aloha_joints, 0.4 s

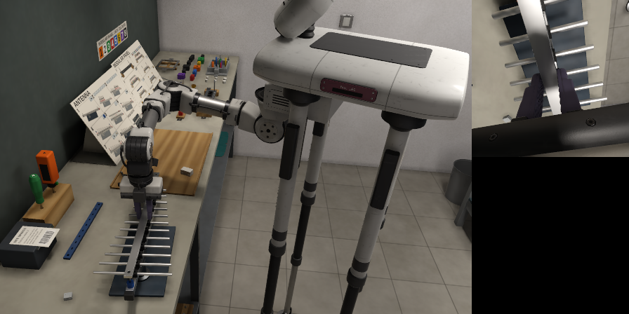R joints -9 97 -87 109 98 -90 0, 446 428 144, 0 1 -100, -88 -48 0, 20. Torso joints 683. Base. Camera -182 1115 917, 38 -76 -53, -88 -47 4
[-0.163, 1.701, -1.525, 1.900, 1.707, -1.562, -0.002, 0.18, 0.683, 0.000, 0.000, 0.000]

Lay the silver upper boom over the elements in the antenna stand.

[-0.160, 1.686, -1.540, 1.906, 1.688, -1.552, -0.001, 0.00, 0.683, 0.000, 0.000, 0.000]
